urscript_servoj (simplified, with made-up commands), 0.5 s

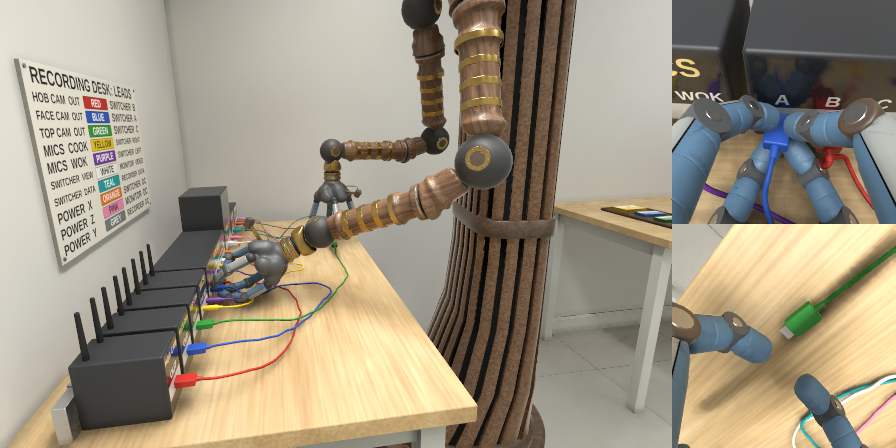R joints -49 -24 29 115 11 -93 14, 382 -217 55, 1 0 -100, 99 15 1, 33, tips 0 -26 163, 146 0 158, 0 26 162, -146 0 158. L joints -69 -20 41 85 -59 -32 -135, 651 256 45, 89 14 -44, 43 -61 67, 11, tips 0 13 175, 19 1 179, -2 -18 178, -16 -4 176. Torso joints 601. Base. Camera 335 1179 436, 3 -97 -25, -100 -2 -3
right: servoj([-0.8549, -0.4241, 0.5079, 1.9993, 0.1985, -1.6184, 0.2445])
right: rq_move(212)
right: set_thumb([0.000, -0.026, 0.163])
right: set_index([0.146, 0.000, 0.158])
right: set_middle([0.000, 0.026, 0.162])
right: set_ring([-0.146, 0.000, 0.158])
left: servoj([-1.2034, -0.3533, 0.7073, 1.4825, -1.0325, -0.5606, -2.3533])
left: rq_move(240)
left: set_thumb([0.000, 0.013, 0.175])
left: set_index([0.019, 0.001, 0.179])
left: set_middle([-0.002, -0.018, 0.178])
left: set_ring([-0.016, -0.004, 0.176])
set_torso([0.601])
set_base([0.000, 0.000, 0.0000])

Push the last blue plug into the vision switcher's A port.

right: servoj([-0.8548, -0.4246, 0.5076, 2.0006, 0.1986, -1.6189, 0.2449])
right: set_thumb([0.000, -0.025, 0.163])
right: set_middle([0.000, 0.027, 0.162])
right: set_ring([-0.145, 0.000, 0.158])
left: servoj([-1.2024, -0.3632, 0.6986, 1.4975, -1.0106, -0.5703, -2.3660])
left: rq_move(255)
left: set_thumb([0.000, 0.014, 0.175])
left: set_index([0.009, 0.000, 0.174])
left: set_middle([0.000, -0.011, 0.174])
left: set_ring([-0.011, 0.000, 0.174])
set_base([0.001, 0.000, -0.0008])
